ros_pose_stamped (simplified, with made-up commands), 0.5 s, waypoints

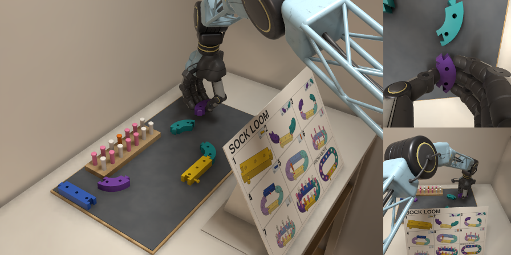R 828 -463 65, 5 -1 -100, 99 -13 5, 25, tips 0 -23 175, 30 18 177, 0 25 179, -30 18 177. Base. Camera 205 522 823, 45 -67 -59, -82 -57 2
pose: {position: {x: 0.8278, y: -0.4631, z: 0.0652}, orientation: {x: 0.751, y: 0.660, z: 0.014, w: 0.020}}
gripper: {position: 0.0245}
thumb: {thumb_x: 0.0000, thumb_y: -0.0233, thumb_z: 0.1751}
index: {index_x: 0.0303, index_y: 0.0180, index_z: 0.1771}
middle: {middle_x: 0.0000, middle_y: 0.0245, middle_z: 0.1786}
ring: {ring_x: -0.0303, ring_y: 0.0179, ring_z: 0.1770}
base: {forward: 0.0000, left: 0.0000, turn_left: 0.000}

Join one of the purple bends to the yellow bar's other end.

pose: {position: {x: 0.7893, y: -0.3650, z: 0.0749}, orientation: {x: 0.423, y: 0.906, z: 0.023, w: 0.010}}
gripper: {position: 0.0098}
thumb: {thumb_x: 0.0000, thumb_y: -0.0111, thumb_z: 0.1708}
index: {index_x: 0.0303, index_y: 0.0136, index_z: 0.1759}
middle: {middle_x: 0.0000, middle_y: 0.0118, middle_z: 0.1750}
ring: {ring_x: -0.0303, ring_y: 0.0135, ring_z: 0.1758}
